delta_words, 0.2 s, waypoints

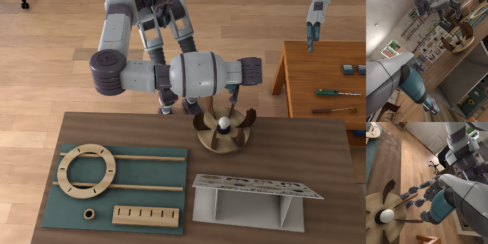R 110 1136 828, 18 96 23, -79 0 61, 45, tips 21 26 153, 34 91 154, 9 91 154. L 494 1158 1066, 9 93 -36, 30 32 90, 83, tips 21 14 152, 22 -125 154, 8 -54 93. Base. Camera 1394, -4 86 51, 100 4 0

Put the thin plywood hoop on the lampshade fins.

R left 84 down 9 near 27 tipnear 4 cw 17 tipright 2 open 5t500497500i500502500m500502500 L right 0 tipaway 0 open 1t501500501i500496499m500500500 B500500500
